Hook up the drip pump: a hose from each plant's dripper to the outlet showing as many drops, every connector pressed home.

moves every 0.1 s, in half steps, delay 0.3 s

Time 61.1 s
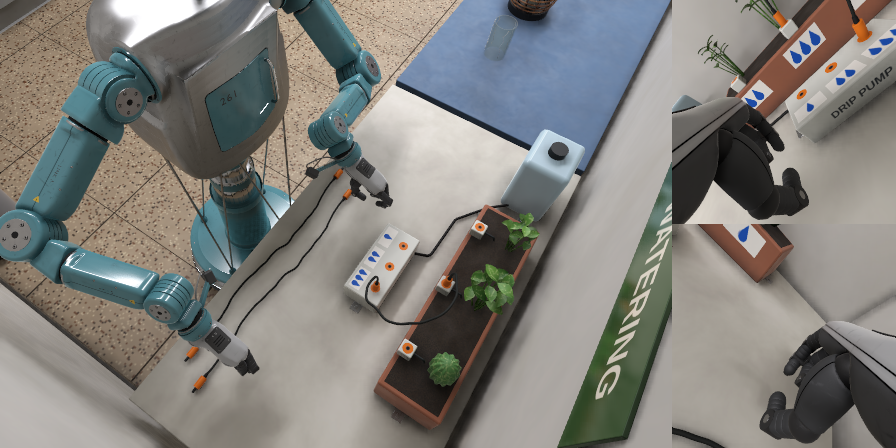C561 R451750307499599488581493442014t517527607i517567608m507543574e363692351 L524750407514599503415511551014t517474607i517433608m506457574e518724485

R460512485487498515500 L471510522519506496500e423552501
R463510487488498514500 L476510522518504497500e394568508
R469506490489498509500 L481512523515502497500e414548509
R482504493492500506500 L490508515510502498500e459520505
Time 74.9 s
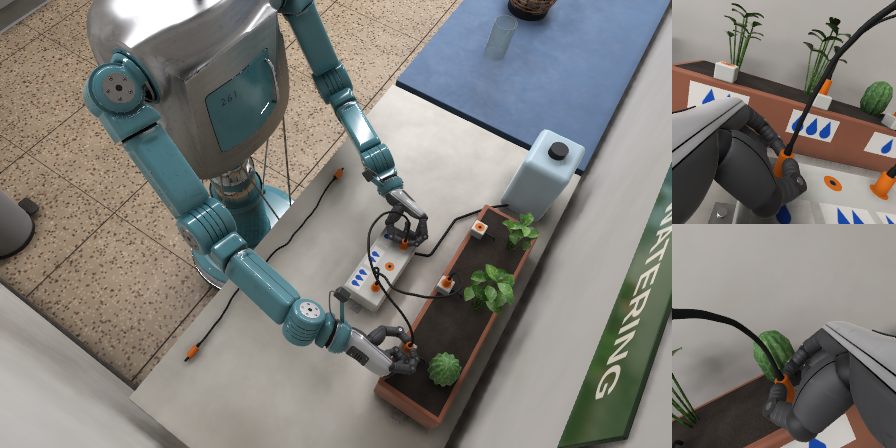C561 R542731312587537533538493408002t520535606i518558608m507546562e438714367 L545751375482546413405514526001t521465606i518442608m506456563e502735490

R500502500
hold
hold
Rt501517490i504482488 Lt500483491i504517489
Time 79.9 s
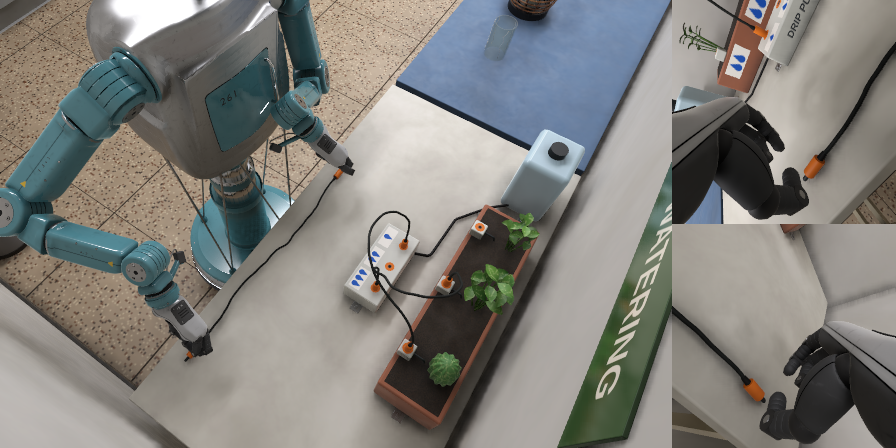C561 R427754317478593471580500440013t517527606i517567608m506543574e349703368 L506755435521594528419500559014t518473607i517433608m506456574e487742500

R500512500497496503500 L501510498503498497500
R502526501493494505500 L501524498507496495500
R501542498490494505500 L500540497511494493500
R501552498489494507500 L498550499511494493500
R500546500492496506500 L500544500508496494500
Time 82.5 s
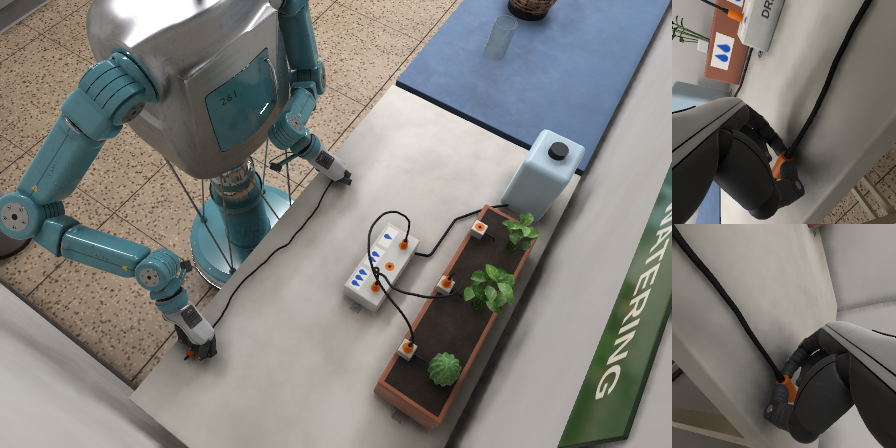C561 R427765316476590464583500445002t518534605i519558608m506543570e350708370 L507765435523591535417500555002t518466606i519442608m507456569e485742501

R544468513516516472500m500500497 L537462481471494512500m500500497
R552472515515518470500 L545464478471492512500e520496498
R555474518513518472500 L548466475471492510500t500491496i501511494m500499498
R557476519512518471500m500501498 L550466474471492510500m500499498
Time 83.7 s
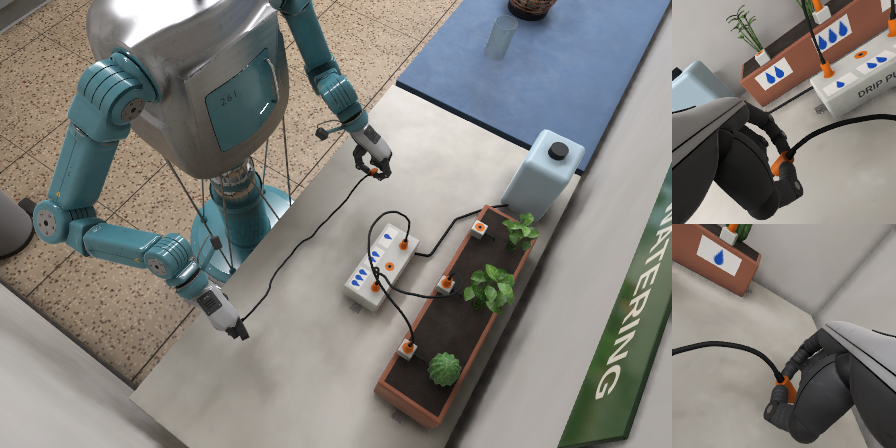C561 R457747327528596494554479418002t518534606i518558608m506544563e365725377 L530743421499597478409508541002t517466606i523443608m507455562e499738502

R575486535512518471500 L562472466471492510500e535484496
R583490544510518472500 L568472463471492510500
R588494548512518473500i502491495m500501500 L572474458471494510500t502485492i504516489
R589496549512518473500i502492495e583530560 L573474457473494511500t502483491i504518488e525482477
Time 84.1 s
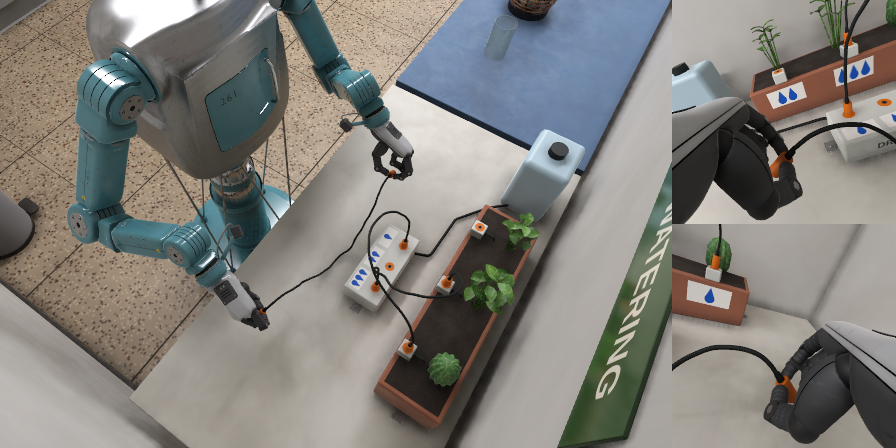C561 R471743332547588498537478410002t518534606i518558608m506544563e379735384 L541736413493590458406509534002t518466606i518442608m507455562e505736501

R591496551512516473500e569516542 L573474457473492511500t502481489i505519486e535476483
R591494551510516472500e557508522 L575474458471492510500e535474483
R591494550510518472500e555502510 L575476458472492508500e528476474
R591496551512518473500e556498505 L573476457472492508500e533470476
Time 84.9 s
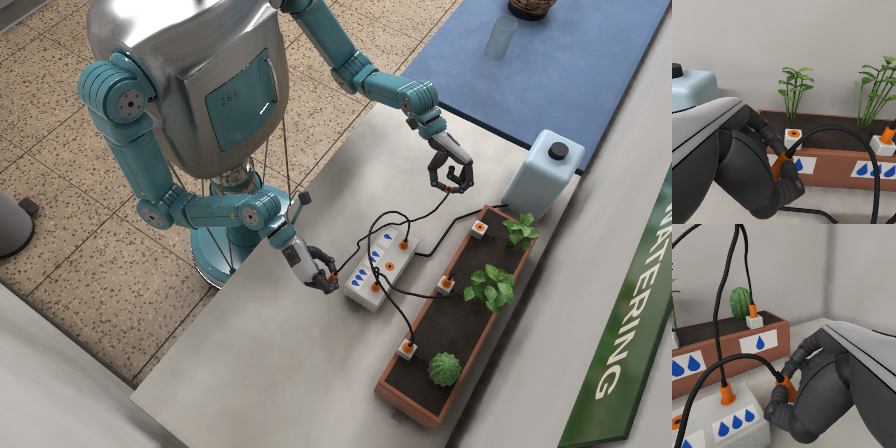C561 R510739353577564494505486401003t518534605i519558608m506545563e408741397 L571724394487564425402505521002t519466606i518443608m507455562e518725491

R574510533511514475500e557482491 L539504460479494506500e518472479
R561522518510512479500e547482490 L518518463483496504500e507484480
R545528506507510485500e536484491 L506526468489496504500e496494481
R528524500505506491500e523490491 L498524477493496502500
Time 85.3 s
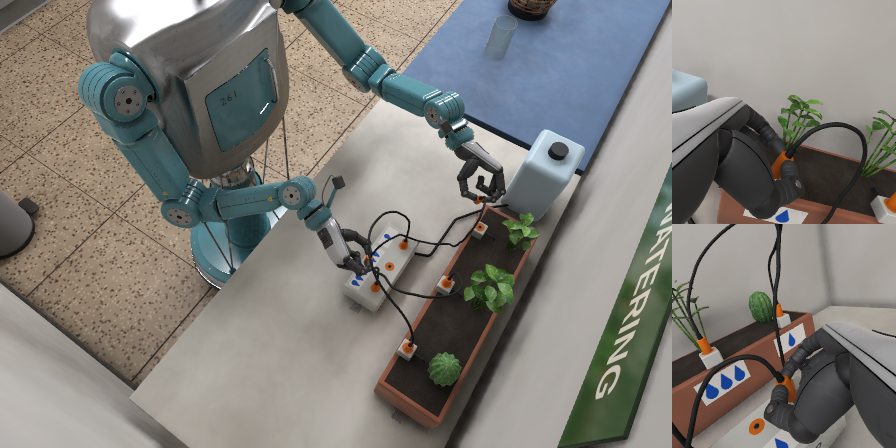C561 R529739363586549489491494401003t518534605i519558608m506545563e421738396 L585720385487548413401502515002t519466606i518443608m507455562e524718485

R514514499502502494500e514494493 L499514486496498502500
R506506500e505496497 L498508493
Re501498498
hold
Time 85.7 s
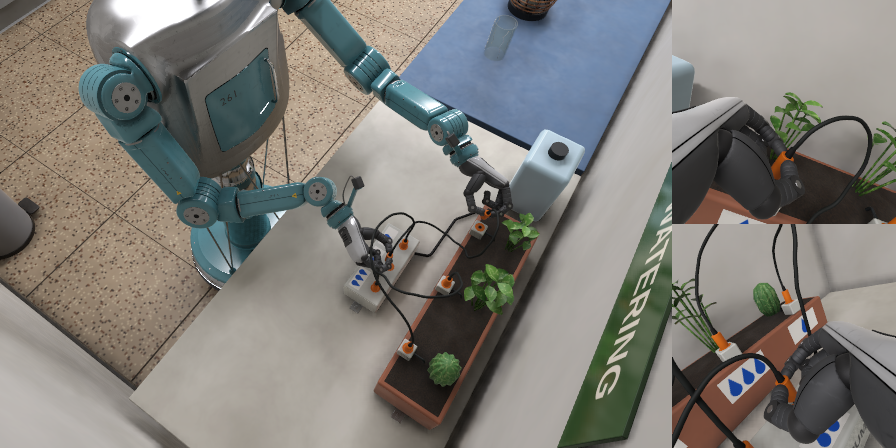C561 R538743364590541485484499401003t518534605i519558608m506545563e427736394 L586725379488541410401500513002t519466606i518443608m507455562e523717482

hold
hold
hold
hold
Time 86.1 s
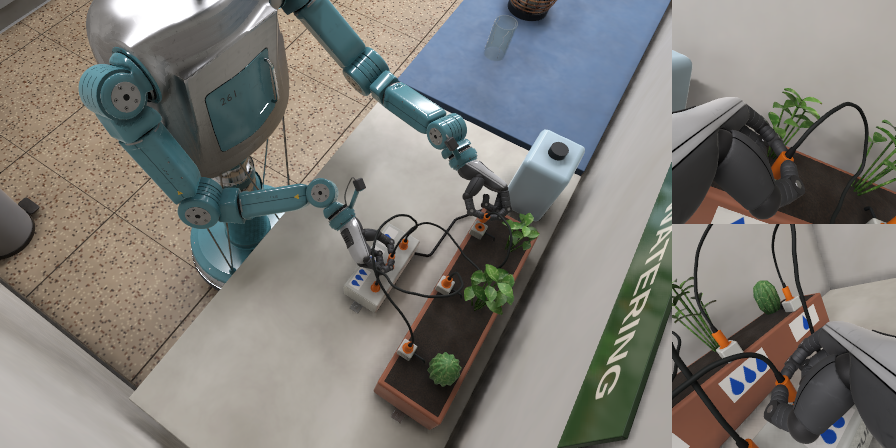C561 R538744364590540486484500401003t518534605i519558608m506545563e427735394 L586725378488541409401500513002t519466606i518443608m507455562e523717482

hold
hold
Lt501481489i505520485
hold
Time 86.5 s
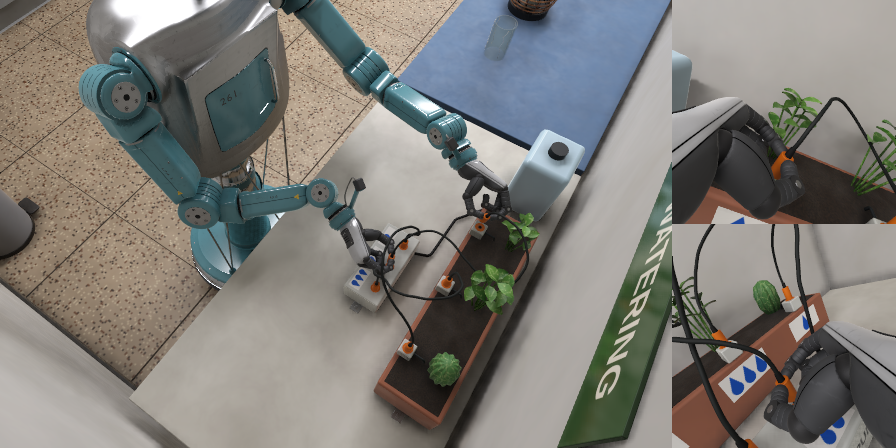C561 R538744364590541486484500401003t518534605i519558608m506545563e427735394 L586725378488541409401500513002t519466606i518443608m507455562e523717482

hold
hold
hold
R500504497501502496500 L500504497494500492500
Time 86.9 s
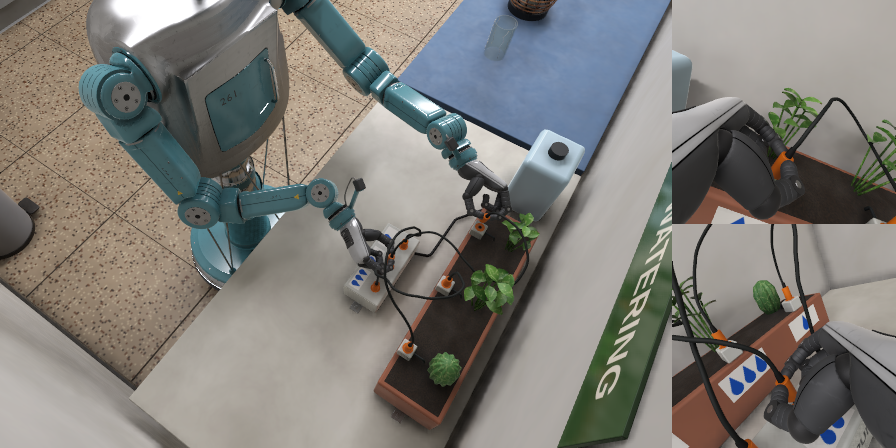C561 R538744364590541486484500401003t518534605i519558608m506545563e427735394 L586725378488541409401500513002t519466606i518443608m507455562e523717482

R501508496499502492500 L498510493488500487500
R503512497499502492500 L498514493489500488500
R501510498 L498512496492500494500
R500510500 L500510497
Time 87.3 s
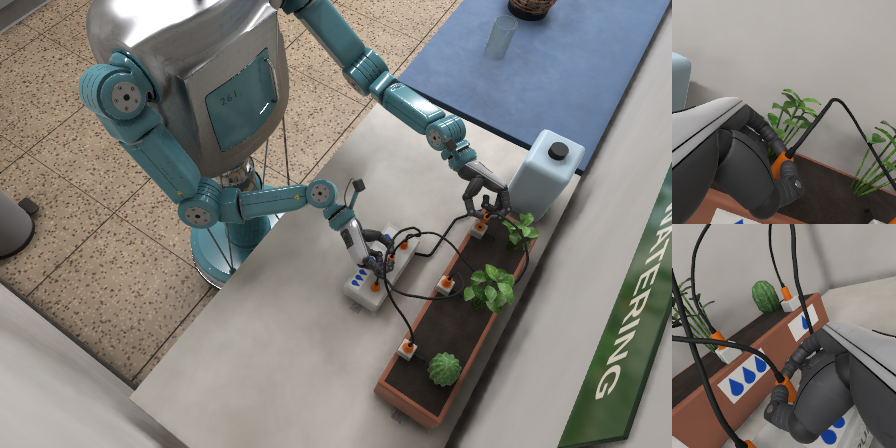C561 R538744363591538485483500401003t518534605i519558608m506545563e427736395 L586726378490537408401505513002t519466606i518443608m507455562e522718482

R500510500t501505498 L500510500
R500510500 L500510500
R500510500 L500510500
R500508500 L502506504503500500500
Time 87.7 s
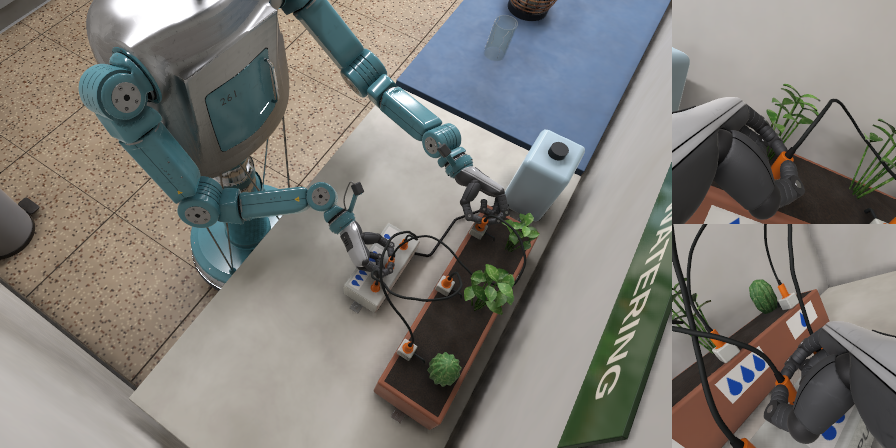C561 R538747363592536484483500401003t518534606i519558608m506545563e427736395 L586728377491534407401508513002t519466606i518443608m507455562e521719482

Rt501507497i501491495 L501506508
Rt501509495i502489493
Rt501511494i502487492
Rt501513493i502486490 L502504504
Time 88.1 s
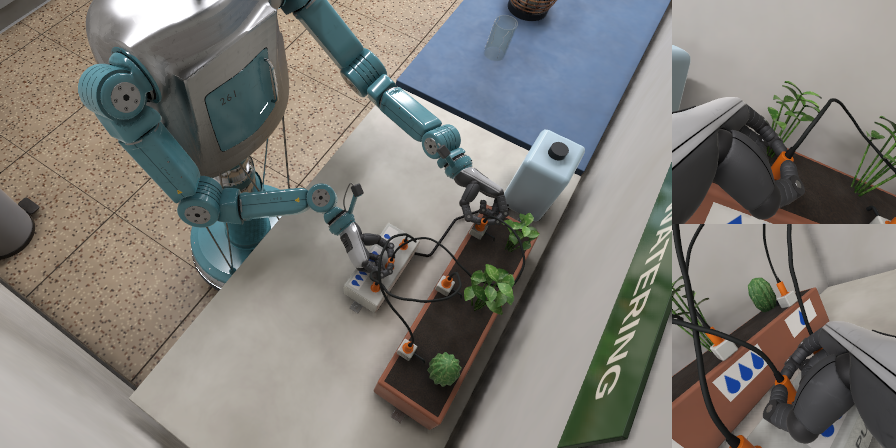C561 R538747363592536484483500401003t519534606i519558607m506545563e427736395 L586729378491535407401508513002t519466606i518443608m507455562e521719482

R500502500t501515492i501484489
Rt501516491i502482488 Lt500481490
Ri504482488
hold
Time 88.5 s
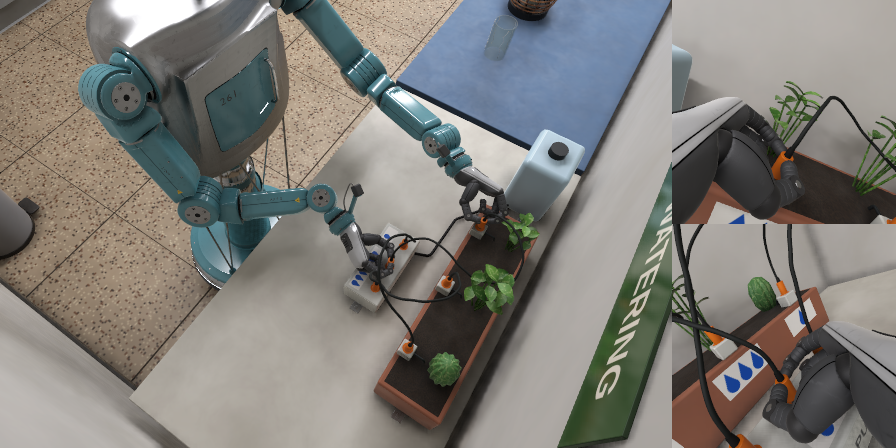C561 R538748363592536484483500401002t519534605i519558607m506545563e427736395 L586729378491535407401508513002t519466606i518443608m507455562e521719483

hold
hold
hold
hold
R500510503493500502500t501517490i504481486 L502512504499500492500t501479488i505521483
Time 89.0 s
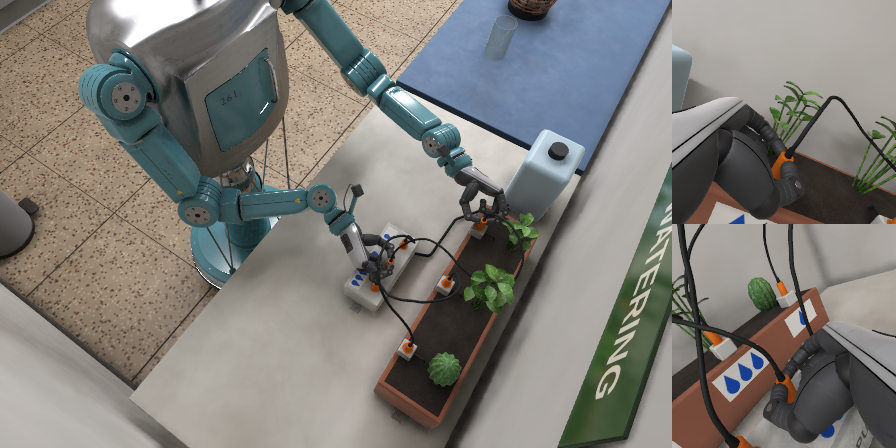C561 R538748363592536484483500401002t519535605i518558607m506545563e427736395 L586729378491535407401508513002t518466606i518443608m507455562e521719483

R500516503485500503500t502519489i505480485 L502518504499500483500t501478487i505522482
R499522504481500504500 L500524506500500482500
R500526503482500506500 L502528504500500482500
R500528503486500504500 L502530504500500484500
R500530503489500504500 L503534505502500488500
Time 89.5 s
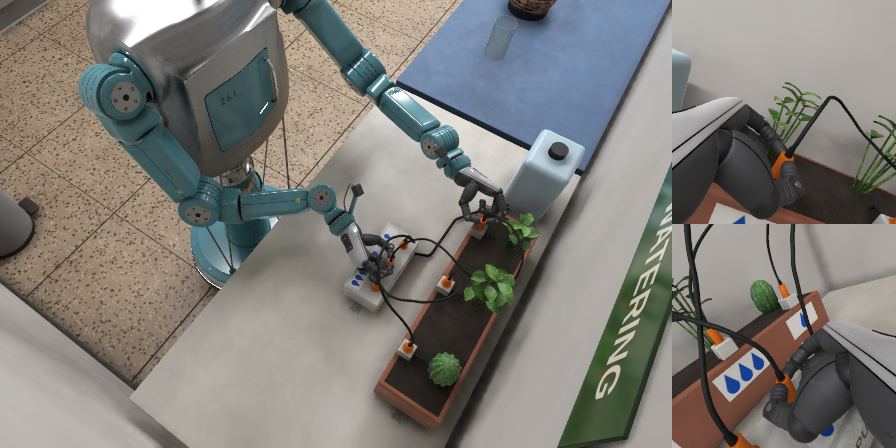C561 R538748363592535481483493402002t520535605i519558607m506545563e427736395 L586730378493534406402516513002t519466606i519443608m507455562e521720483

R500532503 L502536504
R499532504499500504500 L500538503504500498500t500478485i504522484
R500532503 L502538501
hold
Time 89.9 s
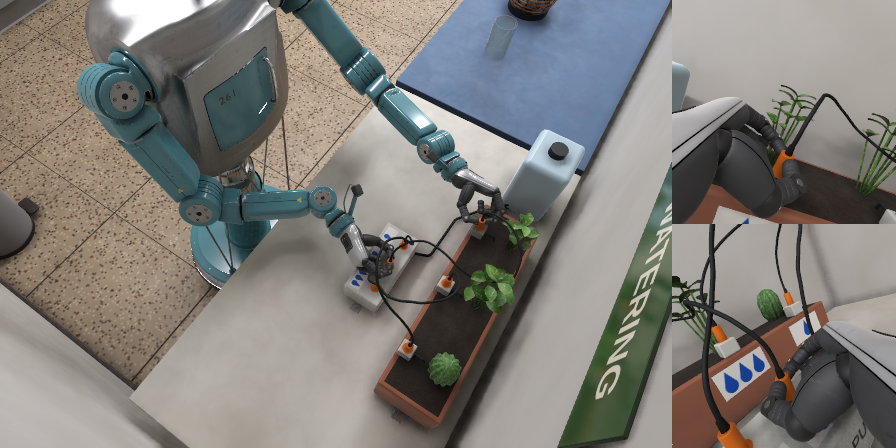C561 R538750363591534478483482403001t523536604i518558607m506545563e428735395 L586730378497533406405528512002t521466606i519443608m507455562e522719484

hold
hold
hold
L503532503505498507500
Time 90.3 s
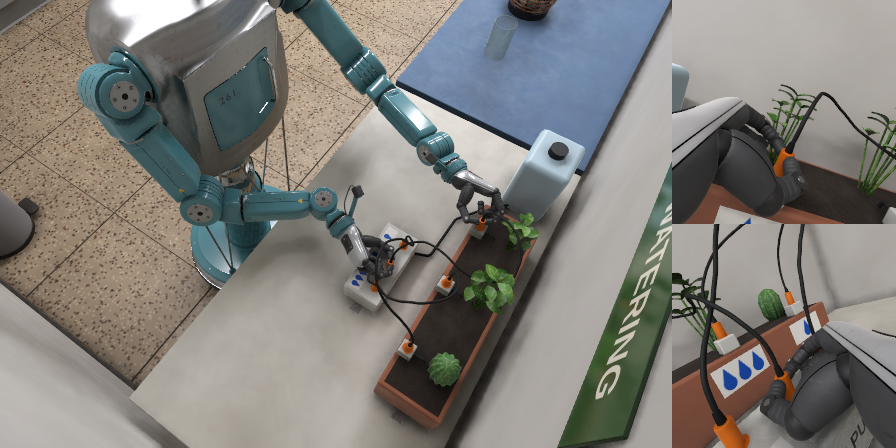C561 R539751363591535477483481403001t523536604i518559607m506545563e428735396 L586731378498533406405529512001t523465605i519442607m507455562e522719484

hold
L504532501505500507500
L506532500
hold
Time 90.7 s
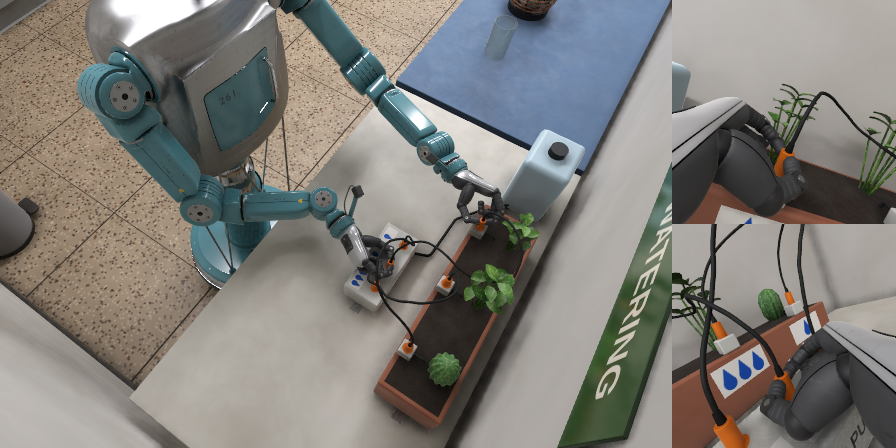C561 R539751363591535478483481403001t523536604i518559607m506545563e428735396 L586731378498533406404527512001t523465605i519442607m507455562e521719483

L500530503
hold
hold
hold
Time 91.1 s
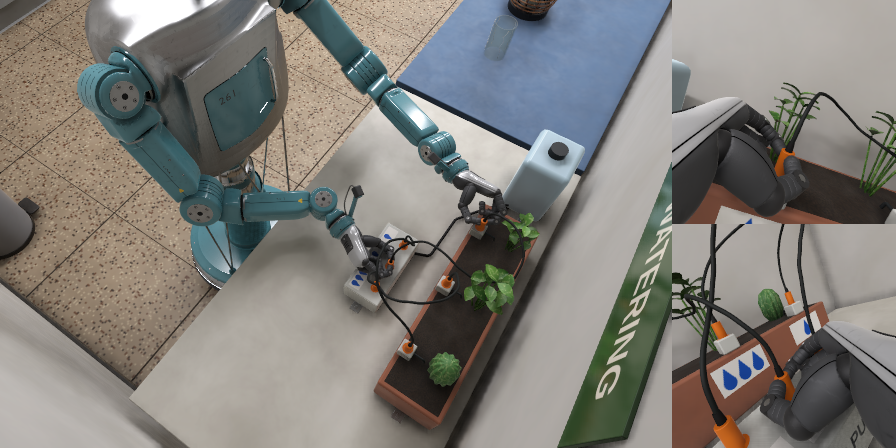C561 R539751363591535478483481403001t523536604i518559607m506545563e428735396 L587731378497533406404526512001t524465605i519443607m507455562e522719483

hold
R499516502504500501500 L500516500503500505500
R499508502510500501500 L500508500502500510500
R499500502513500500500 L500498500502500513500
R499494502513500498500 L499492502502500513500
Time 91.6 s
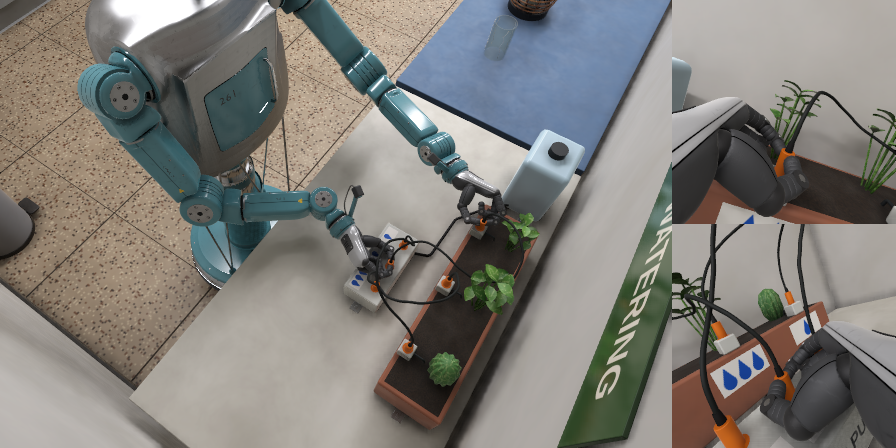C561 R539751363591535478483481403001t523536604i518559607m506545563e428736396 L587732378497534406404526512001t524465605i519443607m507455562e522719483

R499494502 L499492502
hold
R497500500 L499496502
R497504500 L499500502
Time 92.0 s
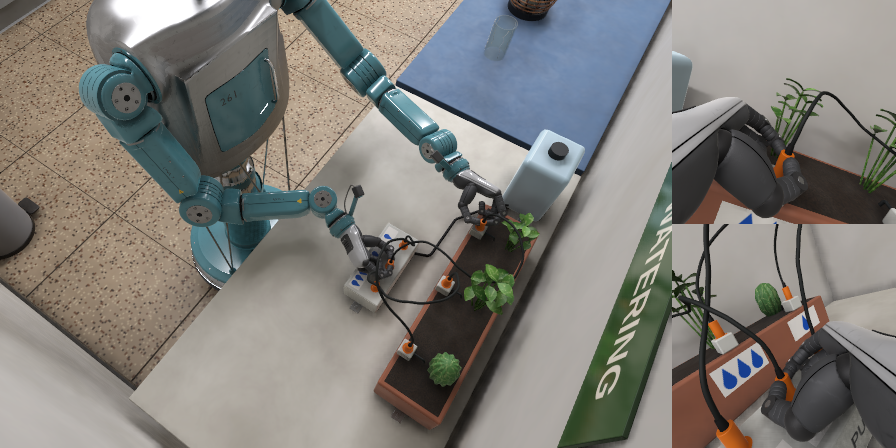C561 R539750363591536481483489402001t521536605i518558607m506545563e427736396 L586732378494535407402518513001t522465606i519443608m507455562e521720483

hold
R497504500502500501500
hold
hold
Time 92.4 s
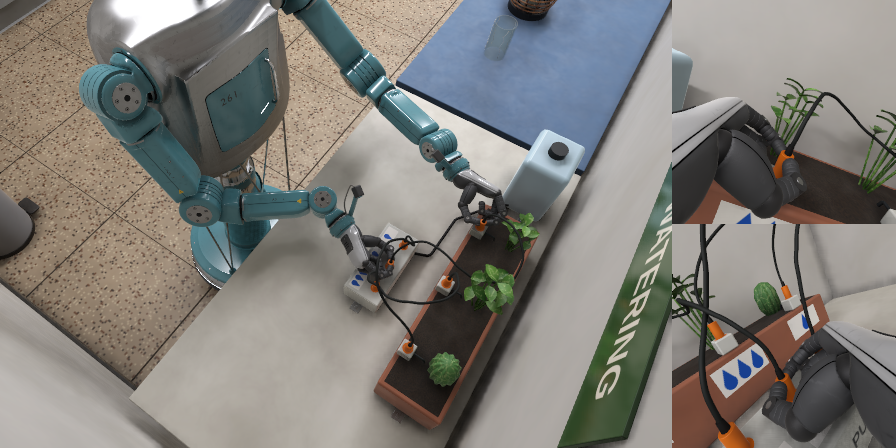C561 R539750363592535481483489402001t521536605i518558607m506545563e427736396 L586731378494535406402518512001t521465606i519443608m507455562e521720483

Rt500514491i503484490 Lt500483490i503517489
Rt500505497i501494497 Lt500494497i501507497
Rt500499500i499500500 Lt500501500i500500501
Ri499501500 Lt500501500i500499500
Rt500498500i500501500 L500502500t500501499i500499499
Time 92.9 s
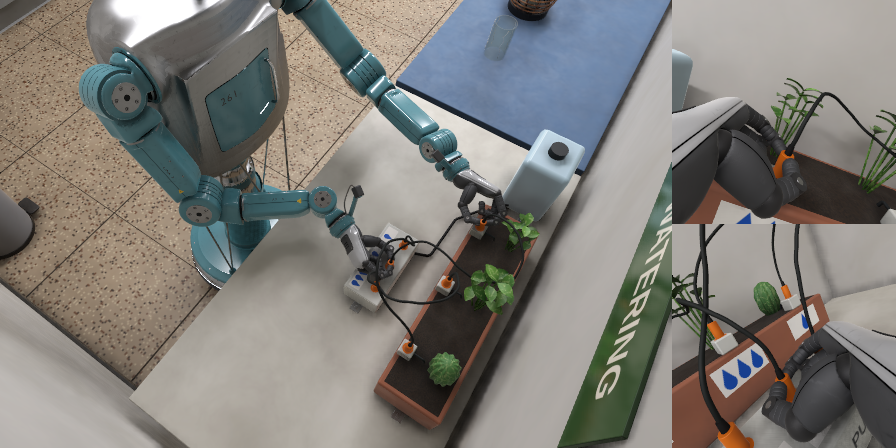C561 R538750363591536481483490402002t521535605i519559607m506545563e427736396 L586731378494535406402518513002t521466606i519443608m507455562e521720483

Rt500498500i500502500 Lt500502500i500498499
Rt499494500i500505499m500499502 Lt499505500i499494499m500501502
Rt497492502i499507500m500499505 Lt497508500i499491499m500501506
Rt497495501i499507500m500500506 Lt497505500i499494500m500502507
Ri499506500m500500506 Lt497501500i499498500m500501507
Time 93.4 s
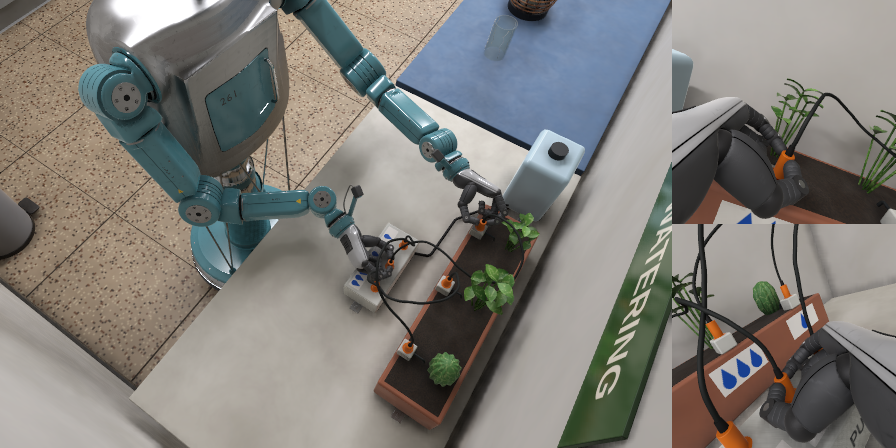C561 R538751363591536481483490402006t522532605i518561608m506545563e427736396 L586731378494535406402518513006t522469607i519439608m507455563e521720483

Rt498501500m500500505 Lm500500506
R493500499i499503500m500499505 L500500506
R483496499e484504491 L500496516
R467490501e468510491 L501492533
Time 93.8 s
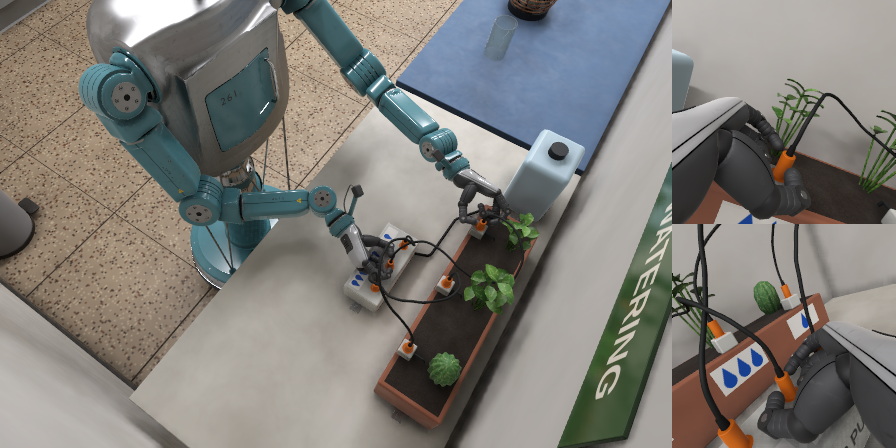C561 R538751364591536481484489402015t518526606i518568607m506544570e427736396 L586731379494535406402518513014t518474607i517432608m507457571e521720483

R454486505502500501500i499500501e457514495 L501486545501500498500
R440482512502502504500i500498501e444518498 L504484561504500498500
R431480517500502506500i500497500e438516500 L505480572506498500500
R425482518501500508500e433514501 L505482578508498499500
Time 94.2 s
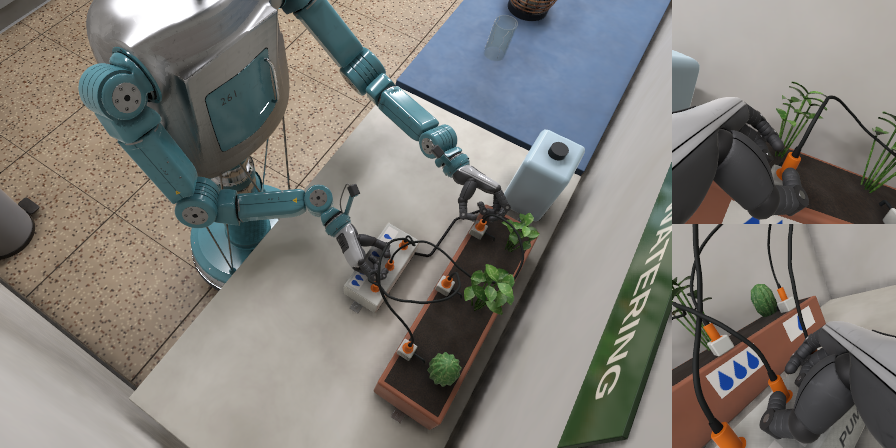C561 R534749364591536481483490402015t517527606i517570607m506543574e421738395 L587730383494535407402518513014t517474607i517433608m507457574e521722489

R426482516501500508500e436510501 L504482576508498499500
R443486512502500507500i500499500e453506500 L502488559506500500500
R464492509502500504500e470502501 L502492538504500498500
R482496503500502503500e486502501 L501496517503500500500
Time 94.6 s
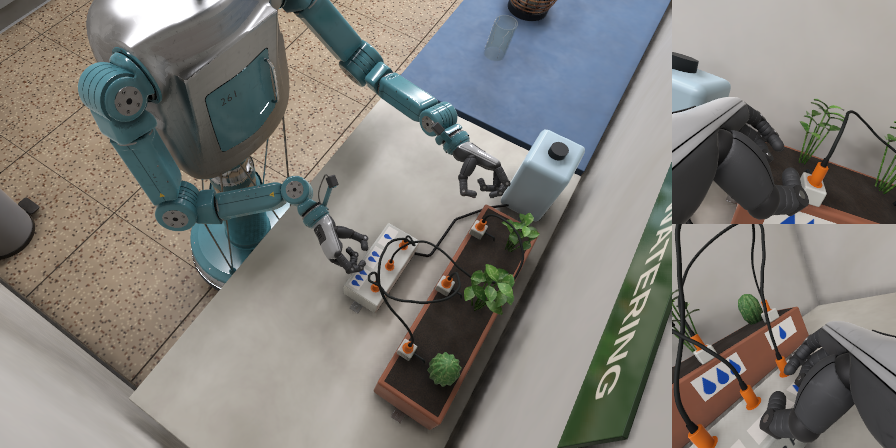C561 R519745367589541480483490402013t517527606i517568608m506543574e407741395 L588727398496540408402518512014t517474607i517433608m507457574e521725503

hold
hold
hold
hold
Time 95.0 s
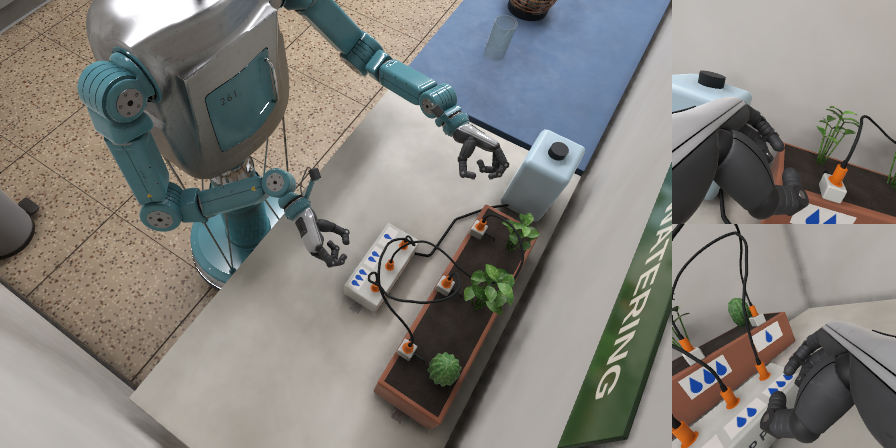C561 R511744369588544480483490402013t517527606i517567608m506543574e403741395 L588725406496543410402518512014t517474607i517433608m507457574e521725507

hold
hold
hold
hold
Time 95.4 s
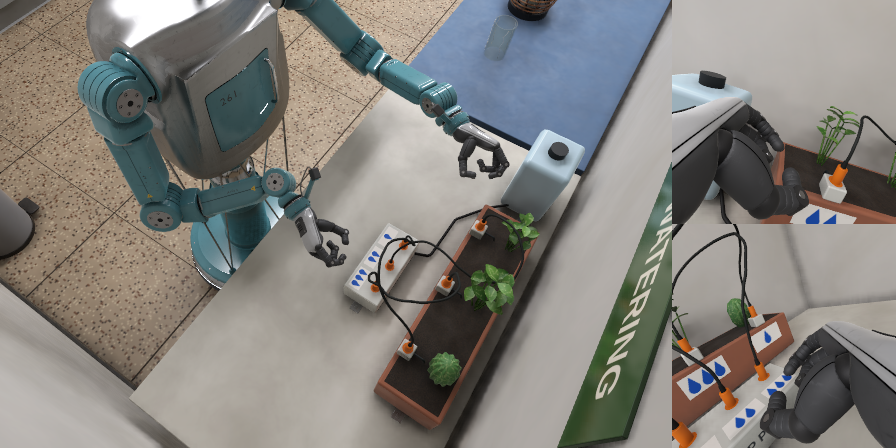C561 R512744369588544480483490402013t517527606i517567608m506543574e404741395 L588725406496542410402518512014t517474607i517433608m507457574e521725507

hold
hold
hold
hold
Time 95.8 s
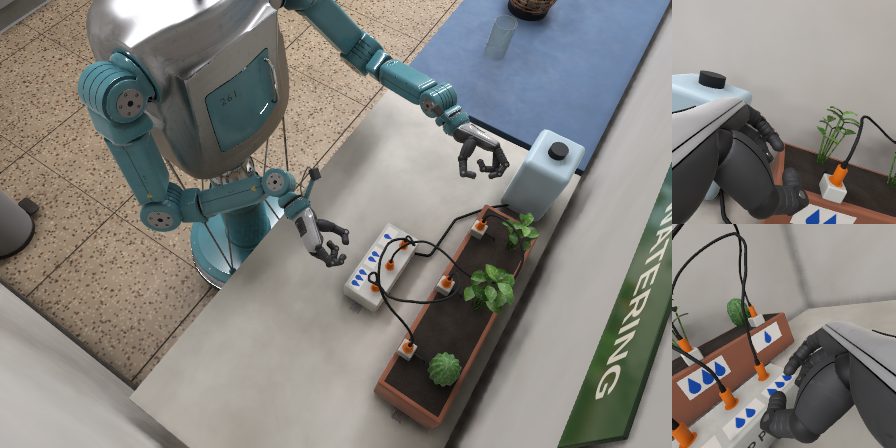C561 R512744369588544480483490402013t517527606i517567608m506543574e404741395 L588725406496542410402518512014t517474607i517433608m507457574e521725507

done
